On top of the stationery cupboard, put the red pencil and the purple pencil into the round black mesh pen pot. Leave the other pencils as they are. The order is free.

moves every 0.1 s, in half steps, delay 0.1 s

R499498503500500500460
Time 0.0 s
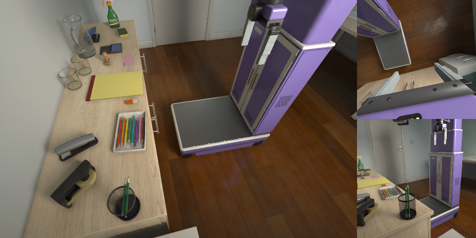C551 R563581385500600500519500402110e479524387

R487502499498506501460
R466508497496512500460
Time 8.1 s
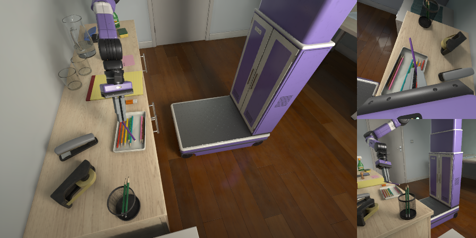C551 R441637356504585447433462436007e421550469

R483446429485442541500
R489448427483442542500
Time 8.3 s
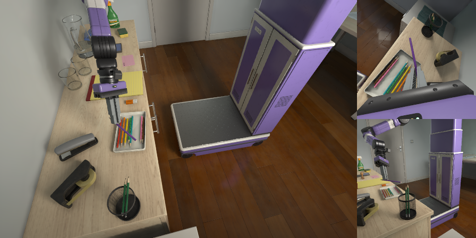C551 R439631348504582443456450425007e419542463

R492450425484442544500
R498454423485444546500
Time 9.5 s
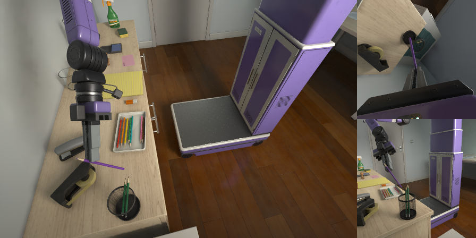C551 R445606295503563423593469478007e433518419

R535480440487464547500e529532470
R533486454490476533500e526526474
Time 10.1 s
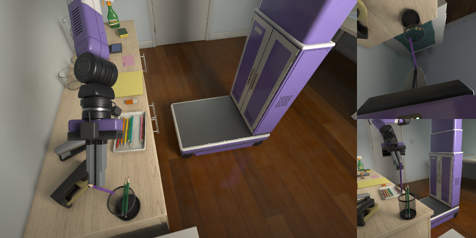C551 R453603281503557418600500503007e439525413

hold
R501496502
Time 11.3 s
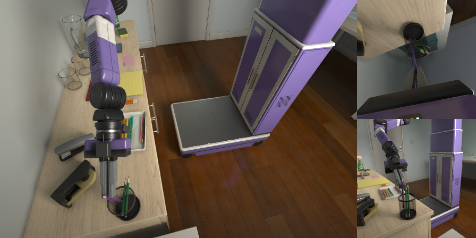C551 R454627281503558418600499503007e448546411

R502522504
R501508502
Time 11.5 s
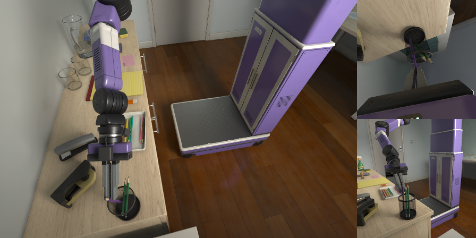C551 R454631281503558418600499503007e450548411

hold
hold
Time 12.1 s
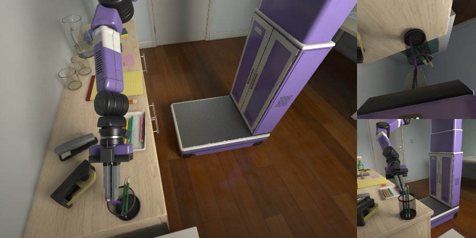C551 R454631281503558418600500503007e450548411

hold
hold
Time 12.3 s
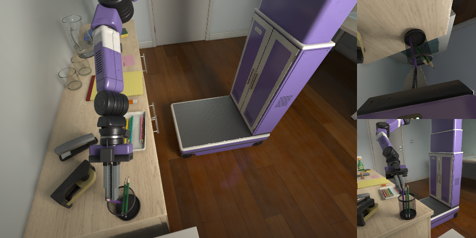C551 R454632282503558418600500503007e450548411

hold
R501496502500500500511
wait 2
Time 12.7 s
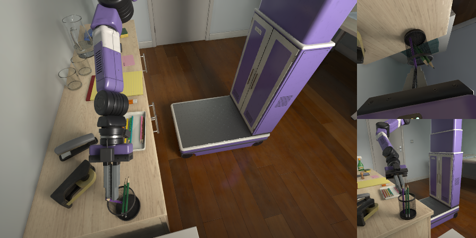C551 R454631282503558418600499503012e450548411

hold
hold
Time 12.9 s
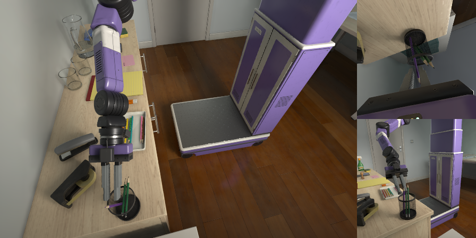C551 R454631282503558418600499503018e450548411

hold
hold
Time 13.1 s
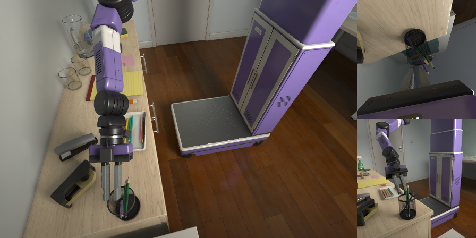C551 R454631282503558418600499503018e450548411

R500480515500504496500
R498466531503510488500
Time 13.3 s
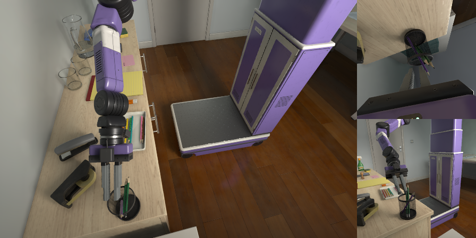C551 R454630283503558418600498502018e448548413

R491462551506522469500
R492468564510534452492
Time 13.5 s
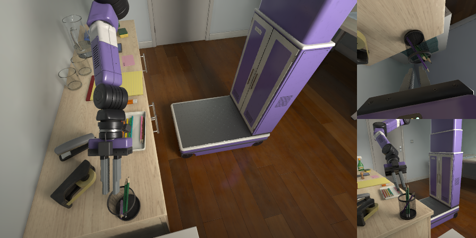C551 R453626288502559420599488494018e442547418

R488478575513542444500
R490486578515546444500
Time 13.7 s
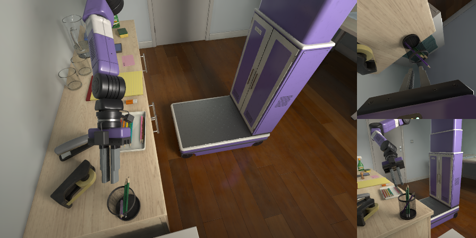C551 R451624295502563422592469478010e436547426

R488494579513548444500
R488498579513548444500
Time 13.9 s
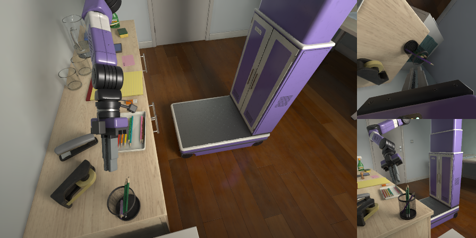C551 R450623304502567425579453460009e433551434

R486502580514548446500
R488506579515550448500
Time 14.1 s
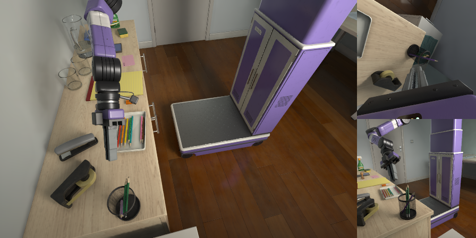C551 R448624312503570429559441444009e431555442

R487510577513552449500
R487512577514552451500
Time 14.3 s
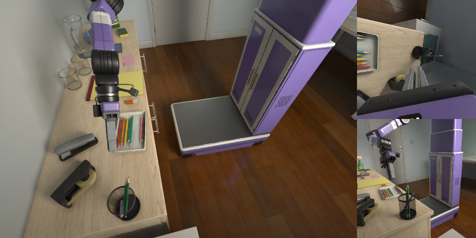C551 R447625321503573432534435432009e431560450

R487514577515554453500
R487516577515554453500
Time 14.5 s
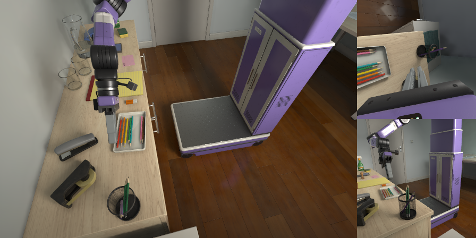C551 R445627329503576436508436424009e432565457

R487520577515556454500
R486520575516556456500
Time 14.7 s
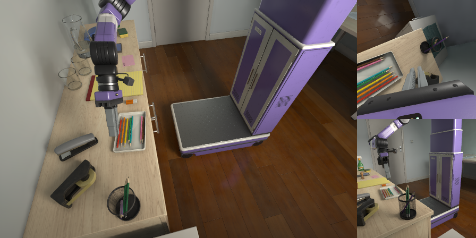C551 R443629338503579439480441422009e434570464

R487524573515558459500
R485528573515560459500
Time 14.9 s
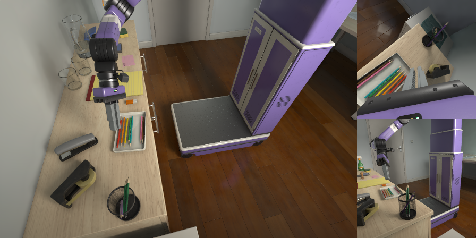C551 R442632346503582443455451426009e437574470

R487532573514560461500
R488534570515560463500
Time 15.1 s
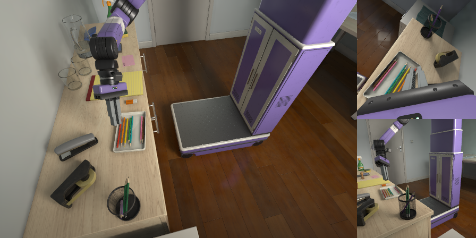C551 R440635354504585447432463437009e441579475

R489538566515560463500
R489542561516562465500
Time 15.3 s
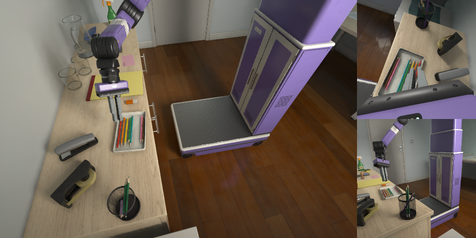C551 R439640361504587451415477452009e445584479

R490548554515560468500
R493550544512554473500
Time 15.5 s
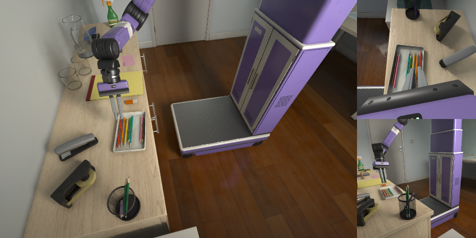C551 R437645367504589455404491473009e451588481

R496546528510536483500e537526500
R499536513505518491500
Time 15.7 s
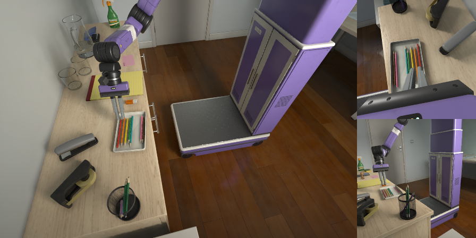C551 R437650370504590457401499487009e455591482

R500520504
R499504503
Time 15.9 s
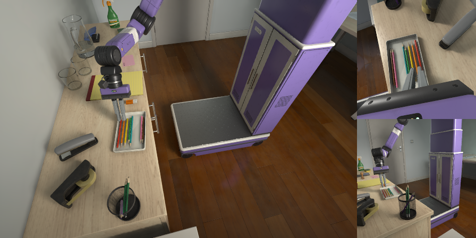C551 R437653371504590458400500490009e456592482

hold
hold
hold
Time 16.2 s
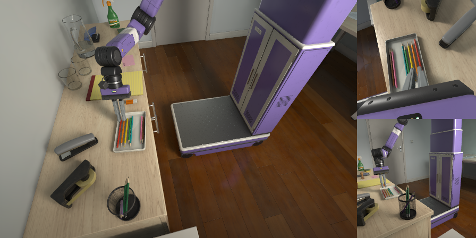C551 R437653371504591458401500490009e456592482

hold
hold
R500498500
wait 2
R502502499502500488500
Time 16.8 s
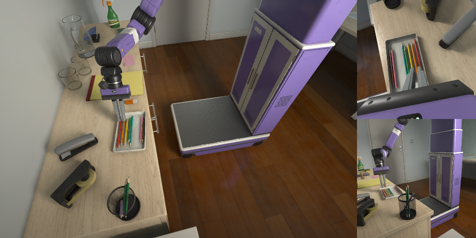C551 R437653371504591458401500490009e456592482

R502508499503500477500
R504508500502500473500
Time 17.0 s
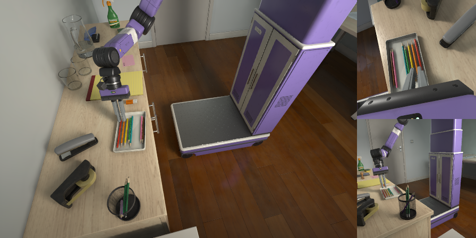C551 R437654370512590459401508490009e454590480

R504508500502500473500
R504508500504500472500
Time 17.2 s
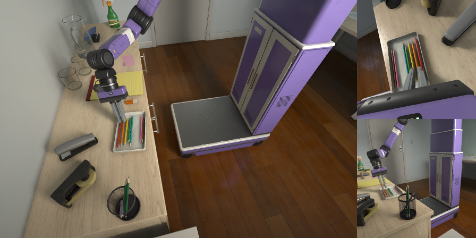C551 R437656370521589460402519490009e452589478

R504506500502500473500
R503506501500500485500
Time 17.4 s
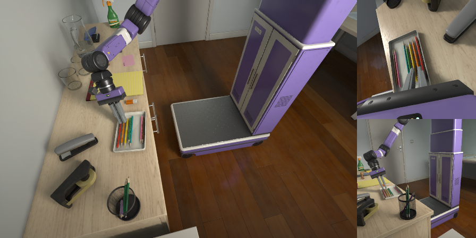C551 R438657370530587461405529490009e450588475

R503506501500500496500
R501504502
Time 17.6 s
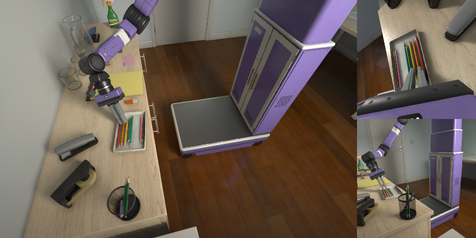C551 R438658370532586461405531490009e450587474

R503500501
R520496502
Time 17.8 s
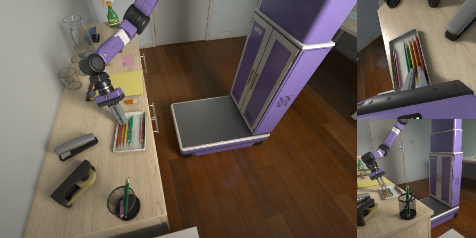C551 R438658370532586461405531491009e450588474

R534494503
R523494503
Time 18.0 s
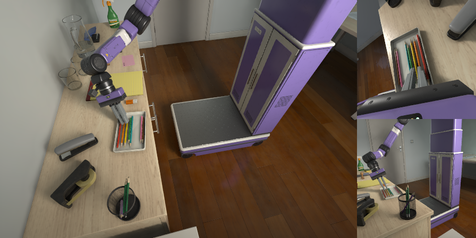C551 R441658371532586461405531491009e452589476

R501492502
R469492498
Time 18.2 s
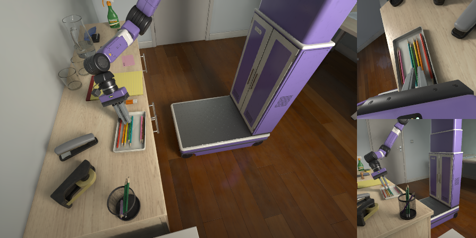C551 R442657371532586461405531491009e452589476

R451496497
R464502498
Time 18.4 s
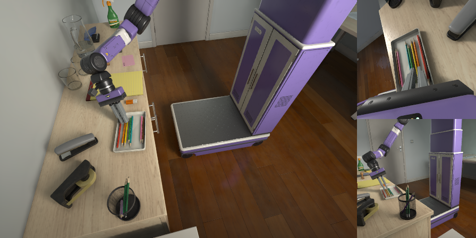C551 R437657370532586461405531491009e449587474

R487504499
R500504500
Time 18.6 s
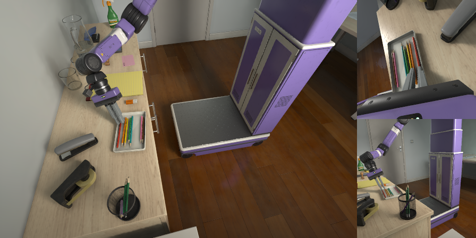C551 R435658370532586461405531490009e448586473

R504500500
R513498501
